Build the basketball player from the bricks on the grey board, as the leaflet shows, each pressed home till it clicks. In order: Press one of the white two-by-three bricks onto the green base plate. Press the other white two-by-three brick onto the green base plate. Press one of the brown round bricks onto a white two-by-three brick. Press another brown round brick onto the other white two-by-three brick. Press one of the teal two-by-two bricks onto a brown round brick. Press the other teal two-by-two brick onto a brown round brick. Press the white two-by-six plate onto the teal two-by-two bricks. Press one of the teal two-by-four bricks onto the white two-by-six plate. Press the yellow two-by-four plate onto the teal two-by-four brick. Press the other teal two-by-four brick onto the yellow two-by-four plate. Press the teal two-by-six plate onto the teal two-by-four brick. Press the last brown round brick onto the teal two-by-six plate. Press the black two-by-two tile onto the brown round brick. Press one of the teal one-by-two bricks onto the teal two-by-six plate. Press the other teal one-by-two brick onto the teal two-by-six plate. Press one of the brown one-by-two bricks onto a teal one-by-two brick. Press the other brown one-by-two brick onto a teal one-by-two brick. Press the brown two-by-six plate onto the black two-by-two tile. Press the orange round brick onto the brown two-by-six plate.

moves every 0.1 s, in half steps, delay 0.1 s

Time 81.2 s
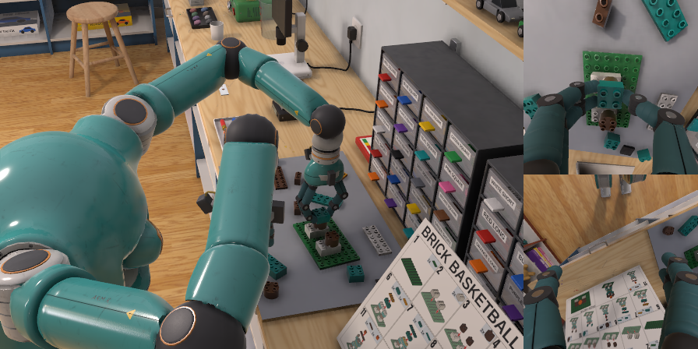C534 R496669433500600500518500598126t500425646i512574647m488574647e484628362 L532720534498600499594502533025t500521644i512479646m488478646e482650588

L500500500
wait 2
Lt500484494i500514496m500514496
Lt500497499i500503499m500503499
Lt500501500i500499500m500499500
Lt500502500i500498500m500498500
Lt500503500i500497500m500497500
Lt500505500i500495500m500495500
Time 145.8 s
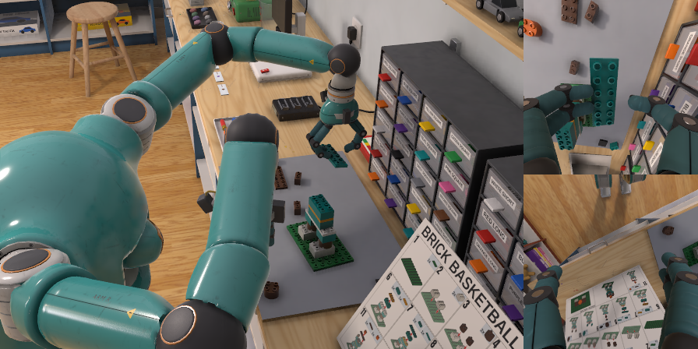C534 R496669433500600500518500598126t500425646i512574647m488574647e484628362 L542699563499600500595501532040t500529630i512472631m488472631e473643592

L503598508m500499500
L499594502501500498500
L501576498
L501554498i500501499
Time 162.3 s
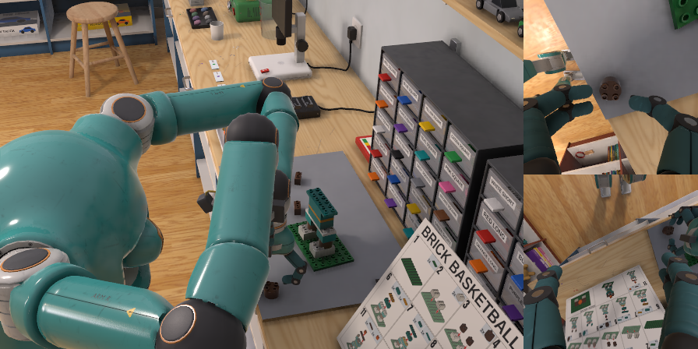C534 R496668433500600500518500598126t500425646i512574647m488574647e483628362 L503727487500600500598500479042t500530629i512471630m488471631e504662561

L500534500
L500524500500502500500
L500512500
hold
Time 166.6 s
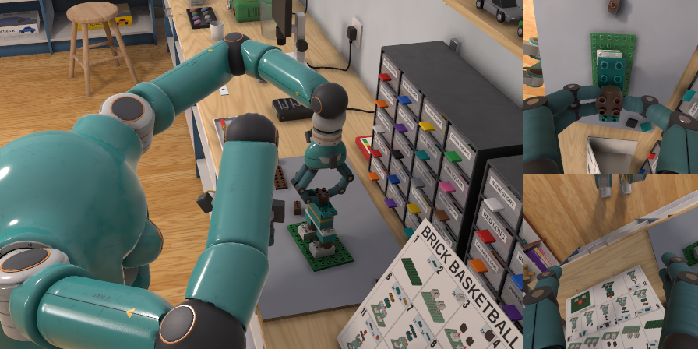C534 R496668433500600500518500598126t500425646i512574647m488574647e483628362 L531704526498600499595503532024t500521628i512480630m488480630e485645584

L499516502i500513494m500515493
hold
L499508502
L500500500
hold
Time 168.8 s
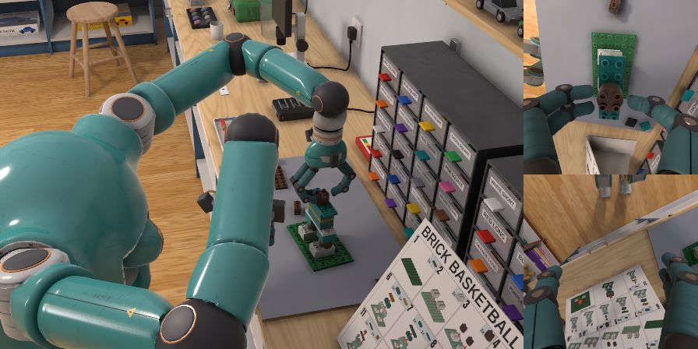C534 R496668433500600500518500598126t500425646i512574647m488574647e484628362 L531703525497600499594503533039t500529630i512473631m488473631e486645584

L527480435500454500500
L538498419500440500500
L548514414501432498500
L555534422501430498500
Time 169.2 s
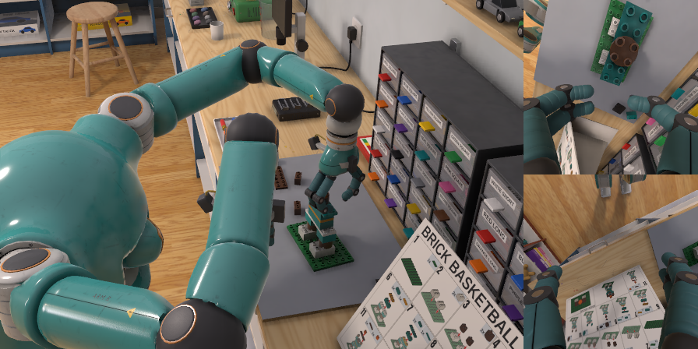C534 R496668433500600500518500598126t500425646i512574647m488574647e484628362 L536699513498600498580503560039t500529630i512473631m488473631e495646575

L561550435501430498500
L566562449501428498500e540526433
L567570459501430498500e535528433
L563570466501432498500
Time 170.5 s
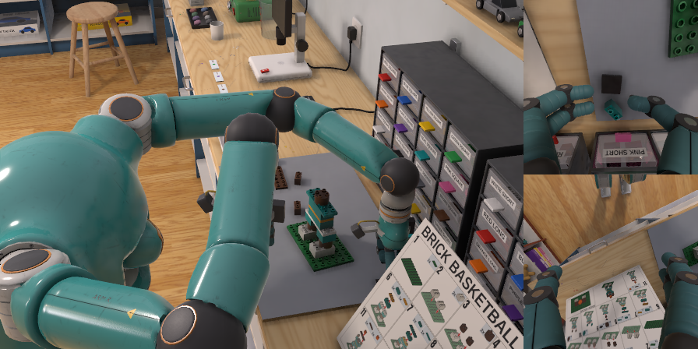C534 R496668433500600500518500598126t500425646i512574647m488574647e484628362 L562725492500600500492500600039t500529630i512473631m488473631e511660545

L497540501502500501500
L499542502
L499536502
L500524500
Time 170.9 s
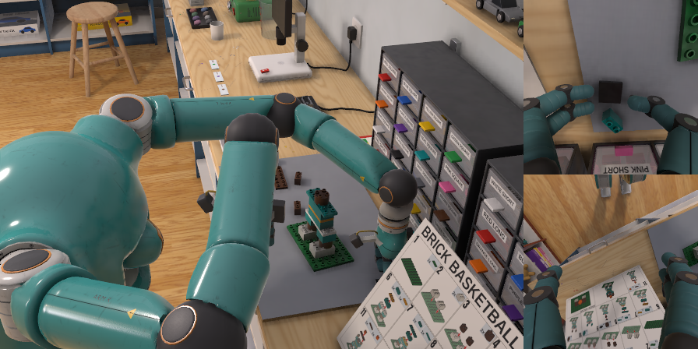C534 R496668433500600500518500598126t500425646i512574647m488574647e484628362 L562732492500600500492500600039t500529630i512473631m488473631e510663545

L501512498
hold
hold
Lt500494500i500504500m500504500
Lt500493500i500511500m500511500
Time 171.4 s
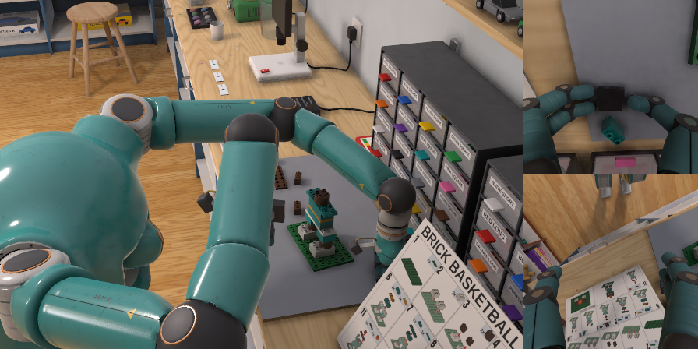C534 R496668433500600500518500598126t500425646i512574647m488574647e484628362 L562736492500600500492500600039t500529630i512473630m488473631e510665544

Li500511500
Li500505500m500505500
L499502502t500499499i500501499m500501499
Lt500492495i500506496m500506496
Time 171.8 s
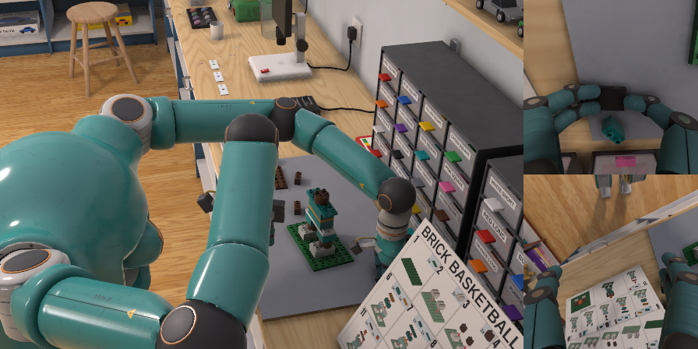C534 R496668433500600500518500598126t500425646i512574647m488574647e484628362 L562736492500600500492500600027t500524630i512480631m488480631e510665544

Lt500486492i500511494m500511494
Lt500485492i500512494m500513494
Lt500483491i500514494m500514494
hold
Lm500515494
hold
L500502500
L500498500
L500492500500502500500
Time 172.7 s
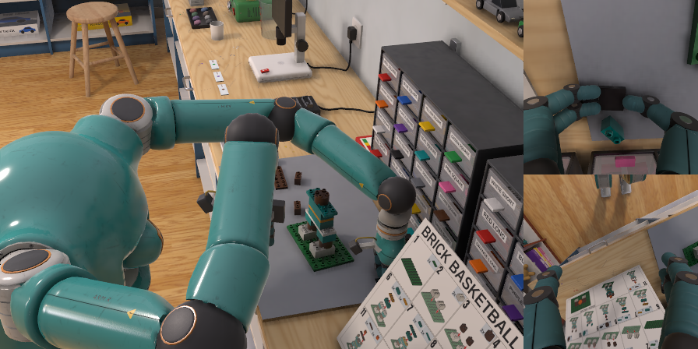C534 R496668433500600500518500598126t500425646i512574647m488574647e484628362 L562736492500600500492500600025t500523629i512480630m488481631e510665544

L497476501
L494458503500508500500
L483440507500524500500
L470428514500540500500
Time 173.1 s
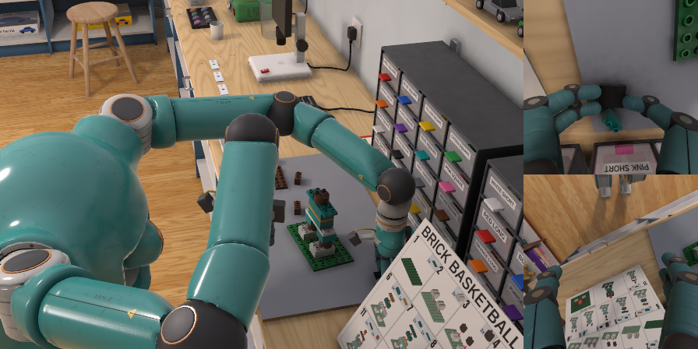C534 R496668433500600500518500598126t500425646i512574647m488574647e484628362 L561729493500600500497500600025t500523630i512481630m488481631e510662546

L460420520500550500500
L453418525500556500500
L449418527499558502500
L448420529499558502500
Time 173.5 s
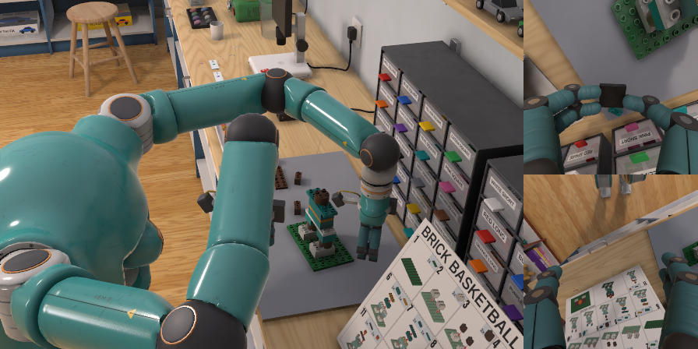C534 R496668433500600500518500598126t500425646i512574647m488574647e484628362 L552712497501600500534500594025t500523630i512481630m488481631e507654555

L449422536499558502500
L449430545502558501500
L448446561502556501500
L452462574501556503500
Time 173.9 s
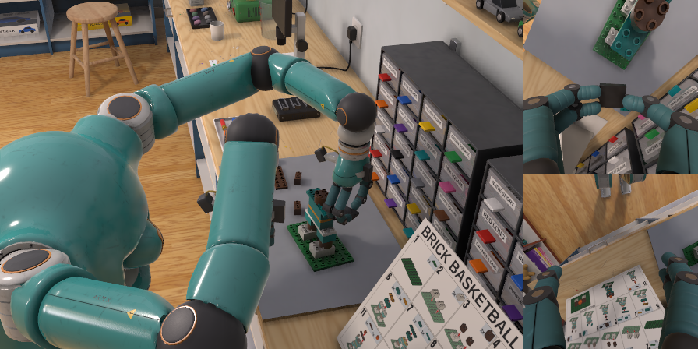C534 R496668433500600500518500598126t500425646i512574647m488574647e484628362 L541696506500600500570500571025t500523630i512481630m488481631e501646566

L459484582501556503500
L466500582502552501500e443490560
L475514559502538501500e453490545
L486522535499522502500e473498526
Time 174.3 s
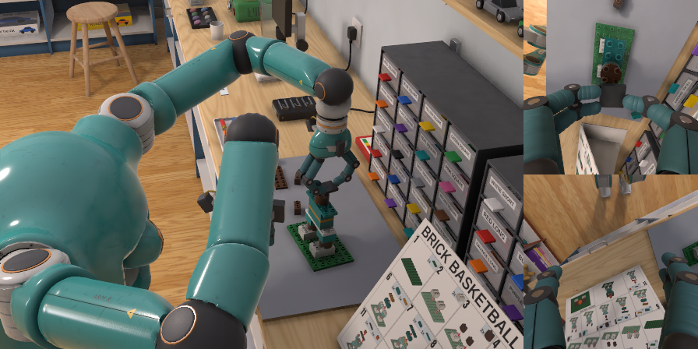C534 R496668433500600500518500598126t500425646i512574647m488574647e484628362 L532694523500600501592500539025t500523630i512481630m488481631e489643580

L494518515
L500506504502502501500
Li500512495m500513493
hold
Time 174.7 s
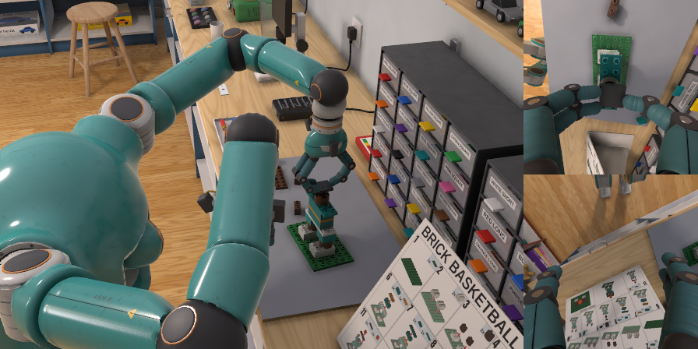C534 R496668433500600500518500598126t500425646i512574647m488574647e484628362 L531696526499600501594501533025t500523630i512481630m488481631e485642584

L500502500
L496504498497500496500
L494508494494500494500
L496508495496500495500
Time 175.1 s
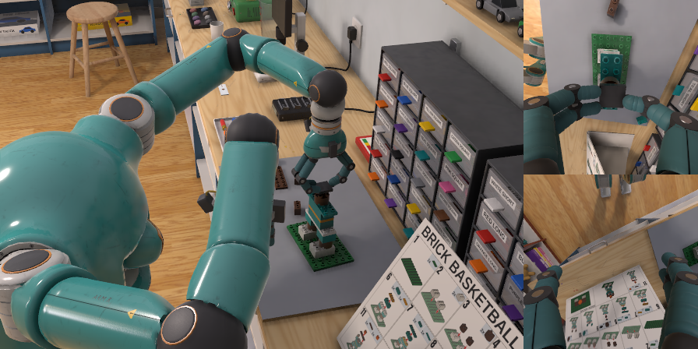C534 R496668433500600500518500598126t500425646i512574647m488574647e484628362 L531697525500600500594500533025t500523630i512481630m488481631e485642584

L498508499
L500506500
L500506500
L500506500
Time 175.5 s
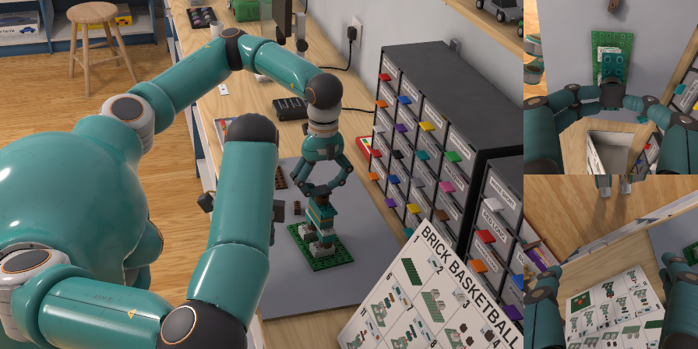C534 R496668433500600500518500598126t500425646i512574647m488574647e484628362 L530698525502600498594499533025t500523630i512481630m488481631e484643585

L500506500
L500510500
L499514502
L499518502
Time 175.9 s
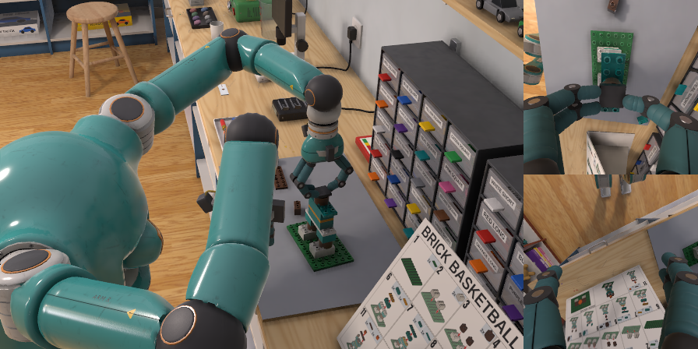C534 R496668433500600500518500598126t500425646i512574647m488574647e484628362 L530699525502600498594498533025t500523630i512481630m488481631e484643585

L499520502
L499516502
hold
L499508502
L500500500
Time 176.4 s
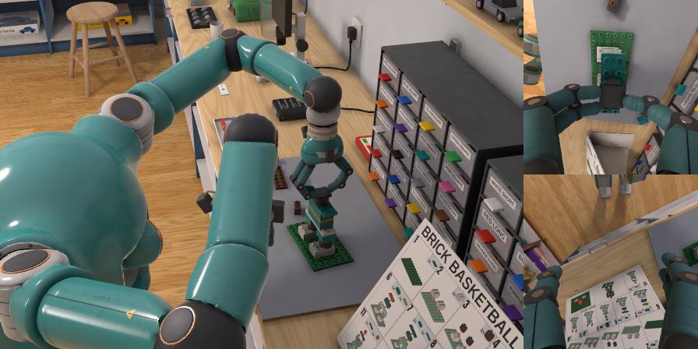C534 R496668433500600500518500598126t500425646i512574647m488574647e484628362 L530700525503600498594498533025t500523630i512481630m488481630e484643585

hold
L500500500
Lt500483489i500513495m500514493
hold
Lt500486493i500510497m500511495
Lt500495498i500503499m500504499
Lt500501500i500499500m500499500
Lt500502500i500498500m500498500
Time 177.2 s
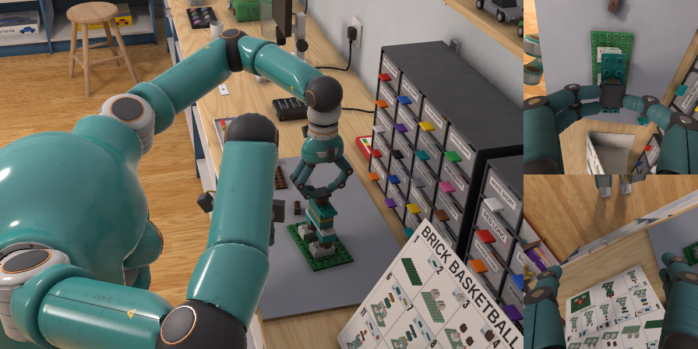C534 R496668433500600500518500598126t500425646i512574647m488574647e484628362 L530700525502600498594499533025t500523630i512481631m488481631e484643585

Lt500504500i500496500m500496500
L500500500t500505500i500495500m500494500
Lt500505500i500494500m500493500
Lt500503500i500495500
Lt500501500
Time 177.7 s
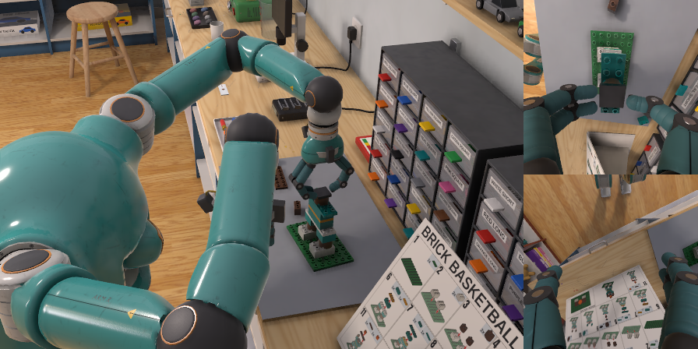C534 R496668433500600500518500598126t500425646i512574647m488574647e484628362 L530700525502600498594499533033t500527630i512477631m488477631e484643585

hold
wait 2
L500498500
L500482500
L500464500
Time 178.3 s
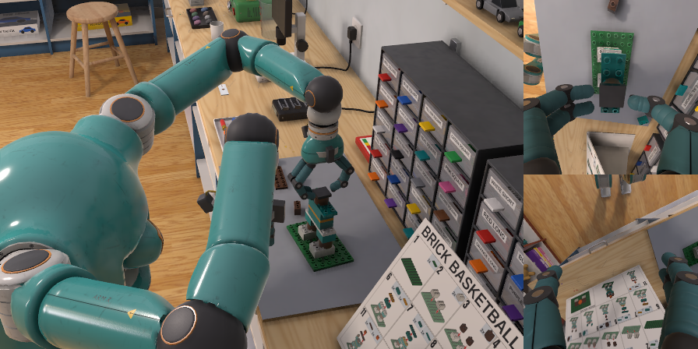C534 R496668433500600500518500598126t500425646i512574647m488574647e484628362 L530700525502600498594499533039t500529630i512473631m488472631e484643585

L500458500
L500464500
L500480500
L500492500
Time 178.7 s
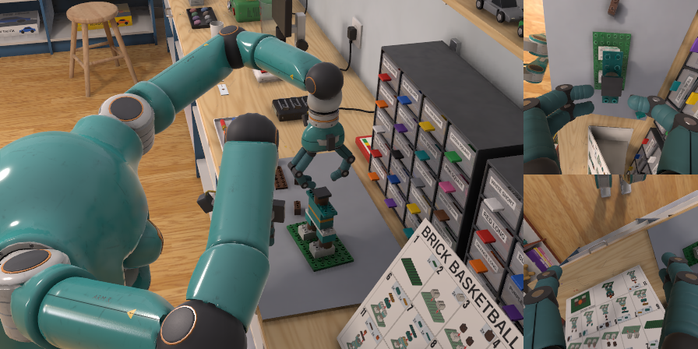C534 R496668433500600500518500598126t500425646i512574647m488574647e484628362 L530692525502600498594499533039t500529630i512473631m488472631e484641585

hold
hold
hold
Lt500505505i500494505m500495505
Lt500517514i500480514m500480514
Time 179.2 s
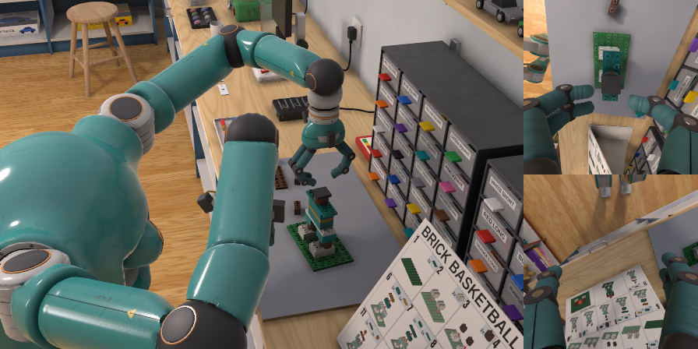C534 R496668433500600500518500598126t500425646i512574647m488574647e484628362 L530691525502600498594499533039t500529630i512473631m488472631e484641584

Lt500531516i500464516m500464516
Lt500536510i500461509m500461509
Li500474502
Lt500516499i500487499m500488499
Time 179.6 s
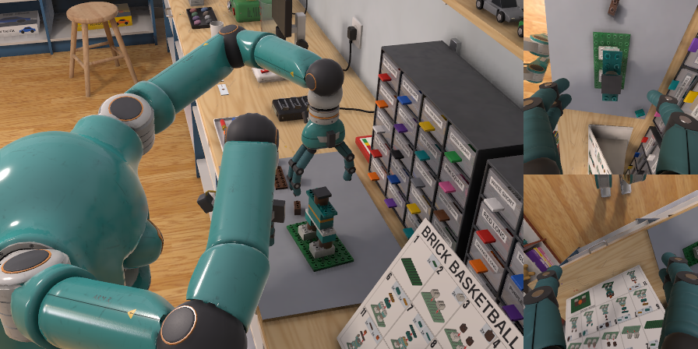C534 R496668433500600500518500598126t500425646i512574647m488574647e484628362 L530691525502600498594499533113t500564647i512433647m488433647e484641584

Lt500508499i500496500
hold
L501500498t500496500i500506500m500505500
L502500492500498500500t500488500i500512500m500512500
L506500485498494499500i500512500m500512500
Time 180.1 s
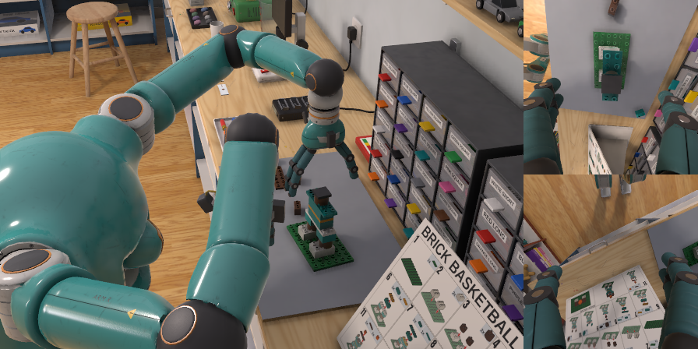C534 R496668433500600500518500598126t500425646i512574647m488574647e484628362 L530691525502600498594499533125t500572646i512430647m488429647e484641584

L508500477498492499500t500491499i500511499m500511499
L510500469497490501500t500493500i500511500m500511500
L511500463497488501500t500494500i500512500m500511500
L515502458498486499500t500494500i500513500m500512500
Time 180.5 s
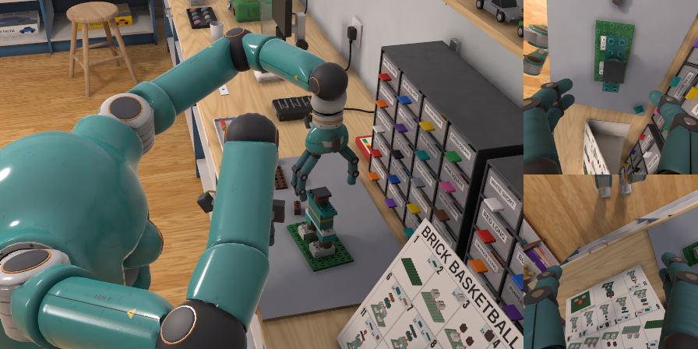C534 R496668433500600500518500598126t500425646i512574647m488574647e484628362 L532691520502600497592499538100t500560646i512443646m488443647e487642582

L519504456498484499500t500494499i500512500m500512500
L521506457497484501500t500493499i500512500m500512500
L526508459497484501500t500492500i500512500m500512500
L529512463498484499500t500491500i500512500m500512500
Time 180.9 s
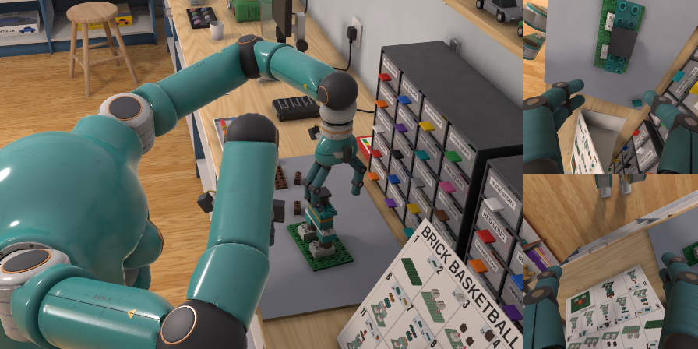C534 R496668433500600500518500598126t500425646i512574647m488574647e484628362 L536692511502600496588500548078t500553645i512457647m488457647e494643575

L531516467498484499500t500490500i500510500m500511500
L534518470496484498500t500491500i500505500m500505500
L536520474496484498500t500490500i500504500m500504500
L537522477498484499500t500488500i500502500e516506474
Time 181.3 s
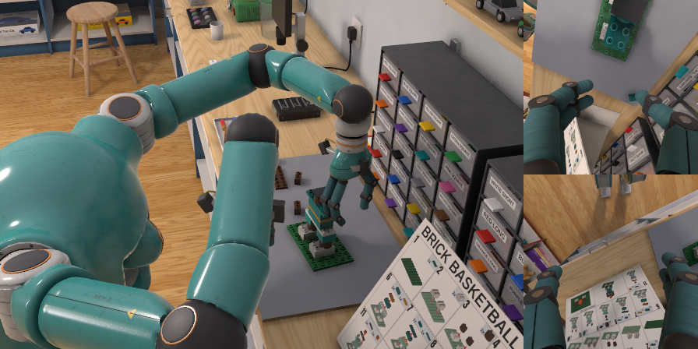C534 R496668433500600500518500598126t500425646i512574647m488574647e484628362 L543695503503600494580501560054t500540645i512469647m488469647e499645568

L539524482497484501500t500494499i500507499m500507499
L541526487496484498500t500498500i500501500m500501500
L539532491498484499500t500495499i500503499m500503499
L539526491498484499500t500497500i500498500m500498500
